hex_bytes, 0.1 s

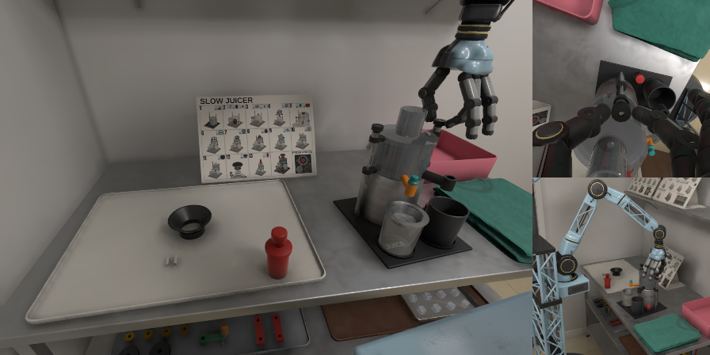R 450 205 663, 0 100 0, 42 0 -91, 28, tips 0 -27 176, 30 96 175, 0 25 177, -30 96 176. Camera 500, 1 51 86, 100 -1 0

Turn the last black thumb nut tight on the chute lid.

800800800800800800C2A8008008008008287E58008008008008397DB
